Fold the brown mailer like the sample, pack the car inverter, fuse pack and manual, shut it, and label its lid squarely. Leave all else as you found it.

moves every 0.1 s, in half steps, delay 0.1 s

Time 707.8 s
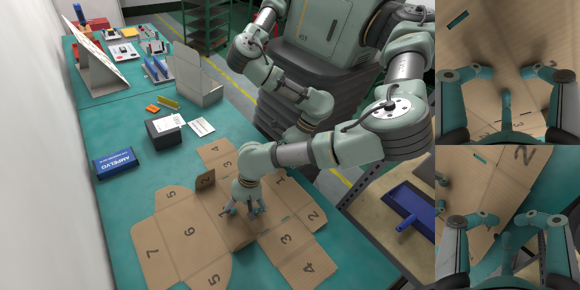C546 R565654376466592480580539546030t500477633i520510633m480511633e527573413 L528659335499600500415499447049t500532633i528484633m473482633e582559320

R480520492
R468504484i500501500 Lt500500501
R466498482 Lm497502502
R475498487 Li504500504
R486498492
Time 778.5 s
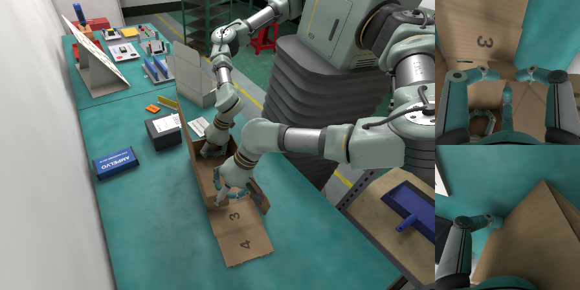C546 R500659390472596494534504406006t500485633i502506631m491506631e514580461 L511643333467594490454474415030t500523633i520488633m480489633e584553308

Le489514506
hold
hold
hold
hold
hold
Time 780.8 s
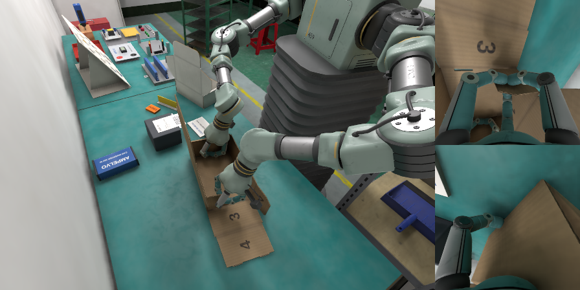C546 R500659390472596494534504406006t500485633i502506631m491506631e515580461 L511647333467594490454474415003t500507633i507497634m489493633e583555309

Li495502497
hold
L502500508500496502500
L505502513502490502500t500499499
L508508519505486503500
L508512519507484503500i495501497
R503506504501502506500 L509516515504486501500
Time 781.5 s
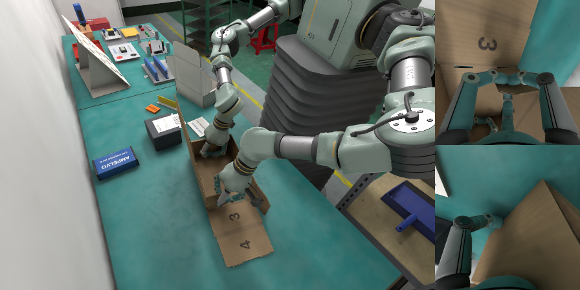C546 R500659390472596494534504406006t500485633i502506631m491506631e515580461 L511648335466593489458475413002t500507633i507497633m489494633e582556309

R501514504500502510500 L506516509
R501516504 L505514507
R499516504500502510500 L505508503
Lt500499499i496500498
hold
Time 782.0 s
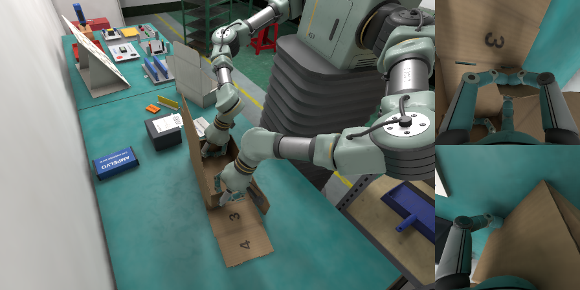C546 R500659390471596494534504406006t500485633i502506631m491506631e515580460 L511650336466593489463476410002t500508633i507498633m489494633e582558310

hold
R491542506503504524500t500512491i490490490m510494491
R485566509505506536500t500511493i492491492m508495493 Lt500499499i497499498
R483572509505506536500t500510493i493492493m506496494
R498500500500500500500t500508494i494492494m505496495 L498500498
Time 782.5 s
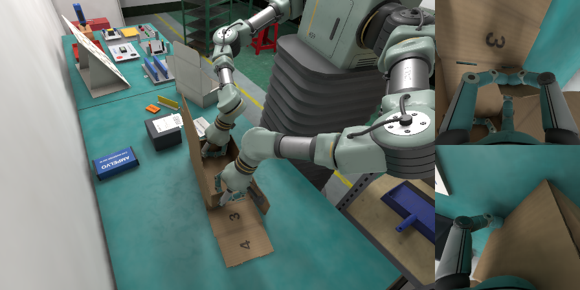C546 R499659390467594494534506406006t500486633i503507630m491507631e515580459 L512649337466593489463476410003t500508632i507497633m489494633e582558310

R500502498 Lt500499499
hold
R500500500
Ri495492495
Rt500508495 L505496503
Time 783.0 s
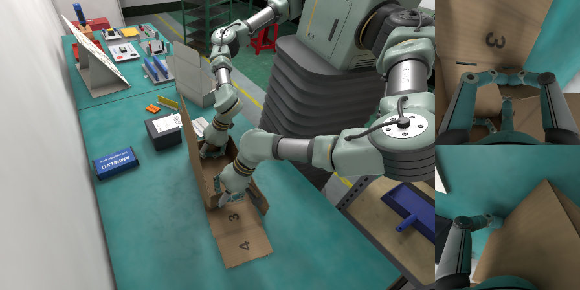C546 R498659390471595494535505406006t500485633i502507630m490507630e515580460 L511650336466594489463476410003t500508632i507497633m490494632e582558310

Rt500506496i496494496m504497497
R500500502501502504500t500502499i499498499m501499499 Li496499498
R498498500500502502500t500499500i501500500m499500500
R498496500500504500500t500498500i502501500m498501500
R498492498500504498500t500496500i503501500m497501500
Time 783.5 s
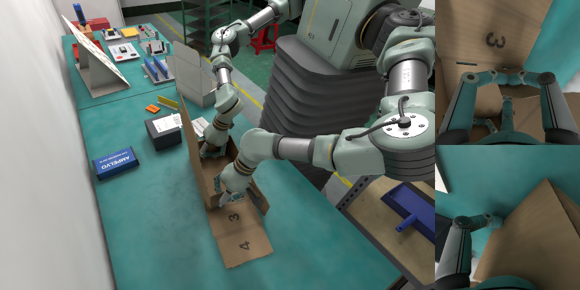C546 R498659390471595494534505406009t500484633i504508631m489507631e515580460 L511650336466594489463476410003t500508632i507497633m489494633e582558310

R498492498t500496500i503502500m496502500
R496490499501502496500t500493500i515506501m491505501
R496490501501502496500t500496499i515504501m493504501
R498486500501502494500i511502501m496502501
R502464502502502487500
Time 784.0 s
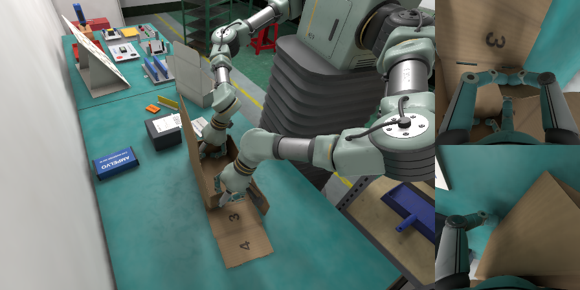C546 R497657389473596495532504405029t500477632i518512632m481512632e515579459 L511650336466594489463476410003t500508632i507497633m489494633e582558310

R505438503503502483500m499500501
R507416505504502477500
R508410509503500475500
R503414518505500475500
R501424526505500475500
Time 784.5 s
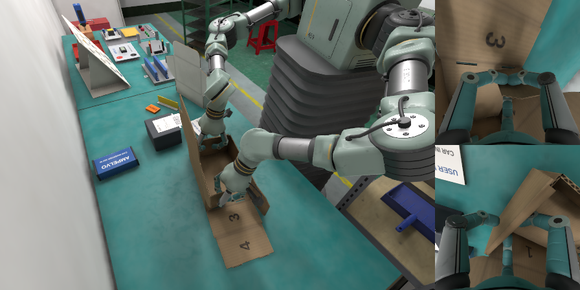C546 R498643390488599498532502405030t500477632i519512632m480512633e511570460 L511650336466593489463476410003t500508632i507497633m489494633e582558310

R499454525504500481500
R500484518i501499501
R500510510
R501524504
R502530502
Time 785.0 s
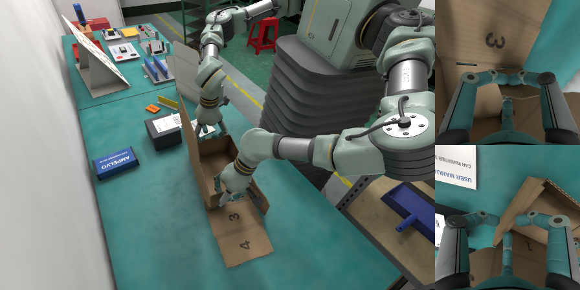C546 R498639393496600500532501405030t500477632i520511631m480512632e509567462 L511650336466593489463476410003t500508632i507497633m489494633e582558310

R501536504
R501540506
R500544508i500503504
Ri500503505m501503503
Ri500505507m501504504
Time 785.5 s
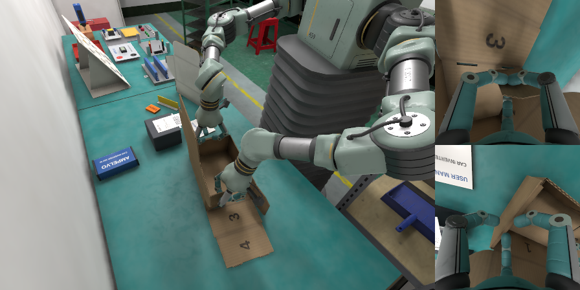C546 R499640392496600499532500405029t500477632i520509627m479509629e510568461 L511650336466593489463476410003t500508632i507497633m489494633e582558310

R498538511i500505509m501504506
Ri500506509m501505506
Ri501507510m501506507
Ri501508510m501506507
R496532511t500497501i504510511m498509508 Lt500501499i498498498m503501498
R492518512504498501500t500497500i504511511m497509507 Lt500508501i505494500m498498499
R490504510i505512511m496510507 Lt500515501i512490500m493496499
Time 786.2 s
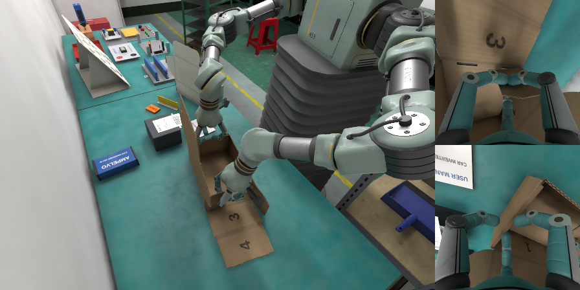C546 R498640392497600499532500405030t500476633i520510630m480510631e510568461 L511650336466593489463476410004t500509632i507497632m489494633e581558310

R491488508t500499500m495509507 Lt500515501i513490501m491495500
R499482484501498504500i506510509m494507506 Lt500509500i510494500
R514486444501494504500m495505503 Lt500503500i505498500
R530492404500490502500m499497498 Li501500500
R538492383500488502500i499496496m501494495 Lt500499500
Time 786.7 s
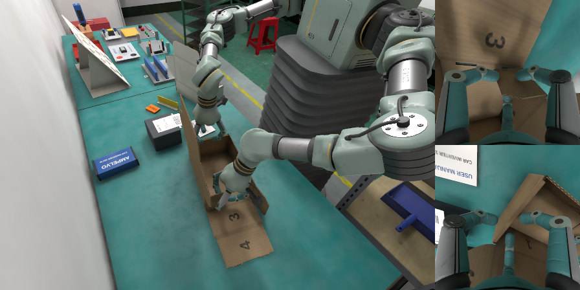C546 R498637388497600500534501406045t500474633i526521640m475520638e513566454 L511650336466594489463476410032t500525633i521487632m480489633e582558310

R535492397500490502500i497492493m502494495 L506472499
R522494437 L507430495
Ri498496496 L526408487501504496500t500499500i499501500
R502498500 L559420480502510487500
L595452475504516477500e570454470
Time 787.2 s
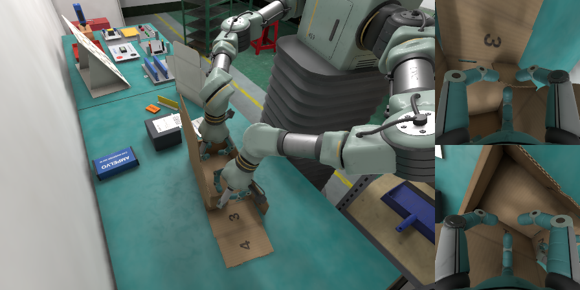C546 R503637372496600501539502408037t500474633i523513633m477513632e522565440 L513640334467594490462477411031t500523633i520488632m480489633e587552307

L619480471504520471500
L630494468506522468500
L635500470506524468500
L635502472506524468500
L631502472506524468500
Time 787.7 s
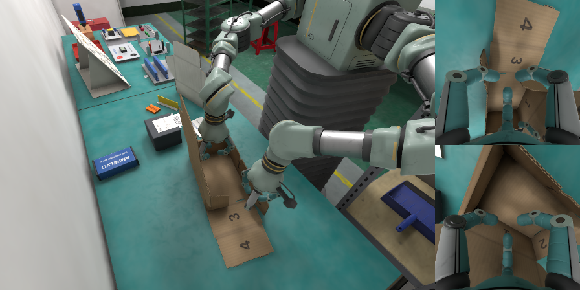C546 R503637372496600500539502408036t500474633i522513632m477513632e522565440 L538637328485599497446489417030t500523633i520488632m480489633e605547301

L610502479505520473500
L569498487
L532498496
hold
L502498502500500498500
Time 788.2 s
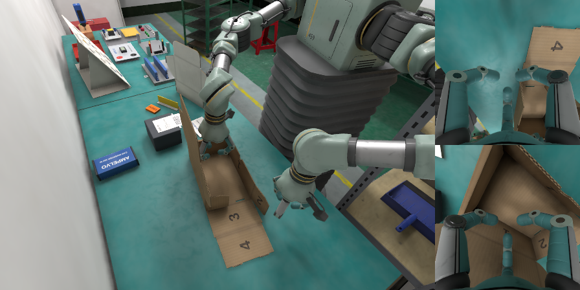C546 R503637372496600500539502408036t500474633i522513632m477513632e522565440 L555638324498600500436499423030t500523633i520488632m480489633e614547300

hold
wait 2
R503496504
hold
R503494504
hold
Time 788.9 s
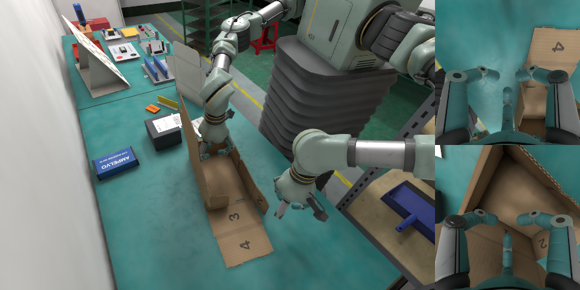C546 R503637372496600500539502408036t500474633i522513632m477513632e522565440 L555638324499600500436500423030t500523633i520488632m480489633e614547300

hold
hold
R503498506
R503506506e505502493 L501506504e496514501
R501522504e505526495 L501522504e496530501
R501542504e507548493 L502542502e496550501
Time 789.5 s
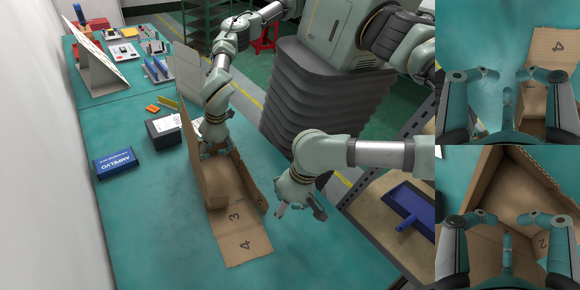C546 R503638373496600500539502408036t500474633i522513632m477513632e522565440 L555639324499600500436500423030t500523633i520488632m480489633e614548300

R503560504e507568495 L502558502e496562501
R503568504e509572492 L502568502e494568501
R502564502e509566492 L500564502e494564501
R502562502e509564492 L500562502e492562502
R503552504e505558495 L500552502e496558501
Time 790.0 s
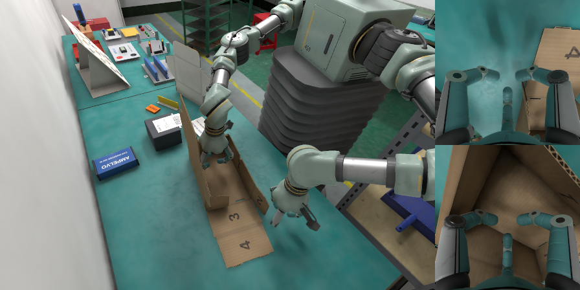C546 R503651372496600500539502408036t500474633i522513632m477513632e522579440 L555653324499600500436500423030t500523633i520488632m480489633e613561300

R503540504e501548496 L503538504e500552500
Re503530493
hold
L500498502
hold
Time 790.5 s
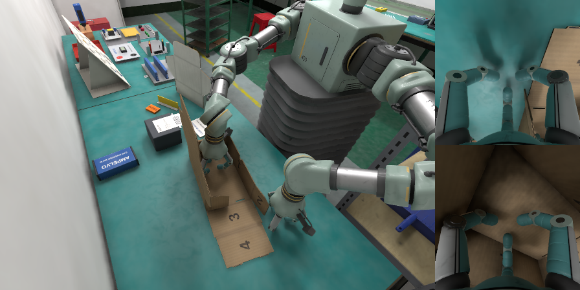C546 R503656372496600500539502408036t500474633i522513632m477513632e522585440 L555657324499600500436500423030t500523633i520488632m480489633e614567300

hold
hold
hold
R503500504499500496500 L502500500
R503504506498500492500 L499500496500502498500
R503512506498500492500 L495500487
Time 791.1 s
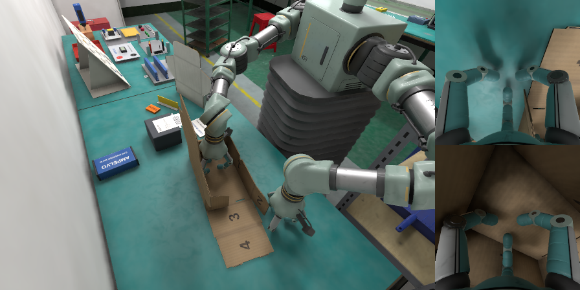C546 R503657372498600500539501408036t500474633i522513632m477513632e522585440 L555658324499600500436500423030t500523633i520488632m480489633e614567300

R503520506 L488498478
R503524504 L480498471
R503524504 L471498467
R503520504 L450498463498504500500
R501522504m500500501 L428498463498508500500
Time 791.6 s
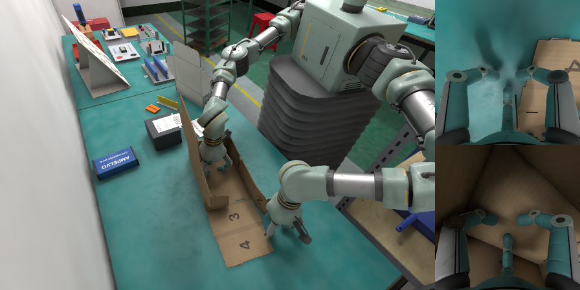C546 R503660373499600500540500408036t500474632i522512631m478513632e523587439 L550658318500600500436500424030t500523633i520488632m480489633e610567301

R501522504i499500500m501499500 L404498476498514500500
Rt500503500i496498499m504497499 L391498497500518500500
Rt500505499i493497498m507496498 L391498525500520500500
Ri493496498m507496498 L402498552500520500500
L426498578500520500500m500501500
